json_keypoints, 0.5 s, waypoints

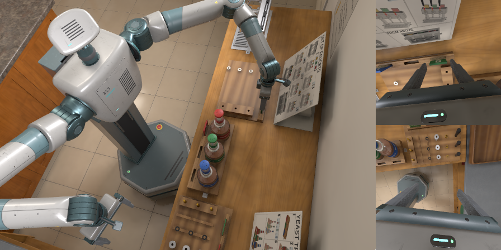R 427 -430 383, 0 0 -100, 0 -100 0, 128. L 615 401 111, 0 0 -100, 27 -96 0, 78. Base. Camera 819 -334 1345, -34 31 -89, 84 52 -14
{"right": {"points": [427.2, -430.2, 503.0, 426.9, -356.0, 383.2, 427.1, -504.0, 382.9]}, "left": {"points": [614.5, 400.5, 230.8, 627.7, 353.2, 110.8, 601.4, 447.9, 110.8]}, "base": [0.0, 0.0, 0.000]}

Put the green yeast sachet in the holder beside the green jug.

{"right": {"points": [427.5, -430.9, 502.6, 427.2, -356.7, 382.8, 427.4, -504.7, 382.5]}, "left": {"points": [615.0, 400.6, 203.8, 627.2, 353.2, 83.7, 601.4, 448.0, 83.9]}, "base": [0.0, 0.2, 0.000]}
